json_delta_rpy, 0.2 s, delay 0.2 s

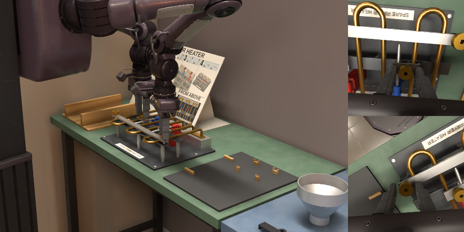R 355 -166 104, -1 0 -100, 56 83 0, 33. L 450 28 102, 0 0 -100, 18 98 0, 33. Base. Camera -755 -1248 702, 69 65 -33, 68 -73 0

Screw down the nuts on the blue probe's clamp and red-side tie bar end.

{"right": {"grip": 0.00}, "left": {"position": {"x": 0.3, "y": 0.0, "z": 0.2}, "grip": 0.00}}
